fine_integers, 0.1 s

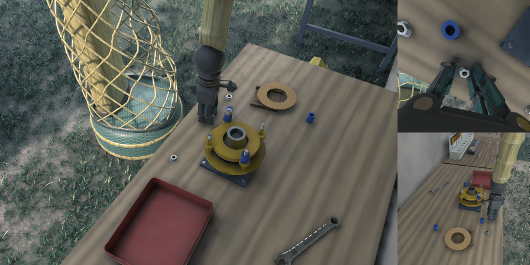R 522 -557 20, 0 1 -100, -12 -99 -1, 32. Camera 627 -1288 815, -12 63 -77, 98 18 0
52229,-55729,1962,-31270,1874,21,3179

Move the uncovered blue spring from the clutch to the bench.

52246,-55727,2857,-31242,2214,24,3181
